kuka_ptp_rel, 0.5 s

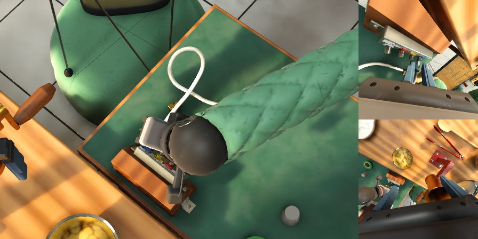R joints 100 33 -69 95 102 -116 66, 759 -119 1107, 0 0 -100, 0 -100 0, 110. L joints 95 47 -96 114 124 -78 41, 615 98 819, -43 -35 -83, -25 -84 48, 18. Torso joints 451. Camera 1021 157 1812, -40 -1 -92, 8 100 -5

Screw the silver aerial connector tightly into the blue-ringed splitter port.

R: PTP_REL {A1 -0.09, A2 0.06, A3 -0.01, A4 0.04, A5 -0.04, A6 0.05, A7 -0.09}
L: PTP_REL {A1 -4.54, A2 3.37, A3 2.31, A4 -0.52, A5 7.71, A6 6.38, A7 1.92}
